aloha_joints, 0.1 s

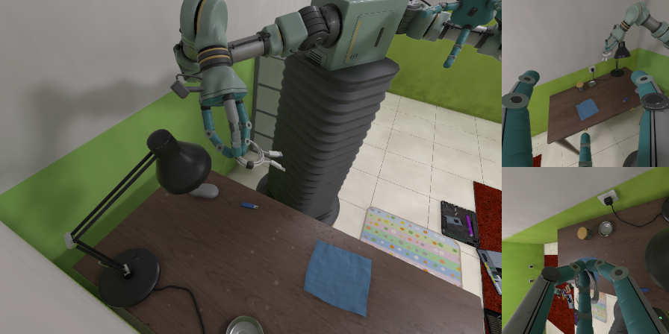R joints -35 74 74 104 -131 105 -29, 384 -629 452, 67 -6 -74, -74 10 -67, 5, tips 0 -8 147, 9 5 148, -12 6 148. L joints 83 33 -43 140 -126 75 -54, 366 -38 592, 32 -90 -29, -88 -40 26, 142, tips 0 82 147, 71 -41 147, -71 -41 147. Torso joints 456. Camera 707 -782 773, -60 35 -72, 47 88 5
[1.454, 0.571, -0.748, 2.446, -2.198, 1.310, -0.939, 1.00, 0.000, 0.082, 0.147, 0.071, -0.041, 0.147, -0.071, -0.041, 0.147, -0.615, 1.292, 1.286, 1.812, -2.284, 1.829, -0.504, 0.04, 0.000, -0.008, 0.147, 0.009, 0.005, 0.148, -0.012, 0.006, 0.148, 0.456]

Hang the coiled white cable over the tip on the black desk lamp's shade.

[1.455, 0.571, -0.748, 2.446, -2.198, 1.311, -0.939, 1.00, 0.000, 0.082, 0.147, 0.071, -0.041, 0.147, -0.071, -0.041, 0.147, -0.607, 1.316, 1.439, 1.621, -2.273, 1.940, -0.698, 0.00, 0.000, -0.001, 0.144, 0.000, 0.000, 0.142, -0.001, 0.001, 0.143, 0.456]
